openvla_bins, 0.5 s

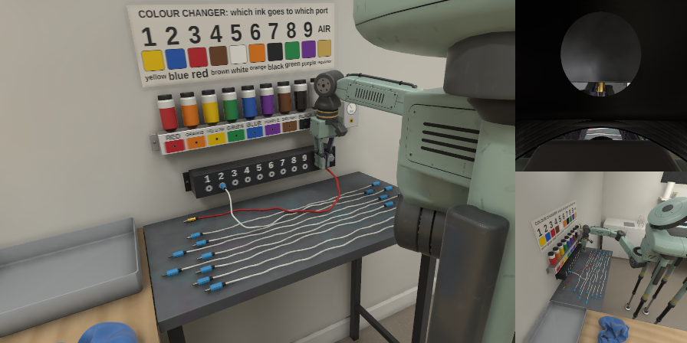R 211 -30 969, 3 89 45, 91 -20 35, 12. Base. Camera 416, -8 -94 -33

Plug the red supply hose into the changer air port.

127 127 131 128 128 128 0 128 128 128
